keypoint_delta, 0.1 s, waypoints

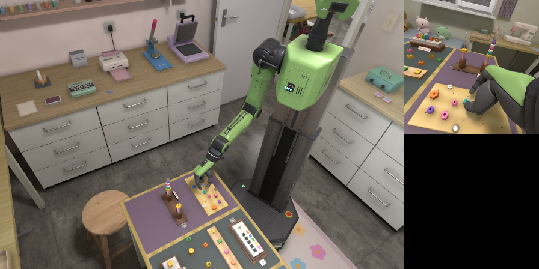R 62 1094 760, 14 93 -35, -93 0 -36, 11, tips 15 28 124, 15 65 125, 6 43 73, -10 40 65. Base. Camera 1925, 3 70 71, 100 -5 0

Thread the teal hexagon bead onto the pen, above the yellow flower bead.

R504506502503500502495500498t500498501i500502501m500500502r500500501 B500500500
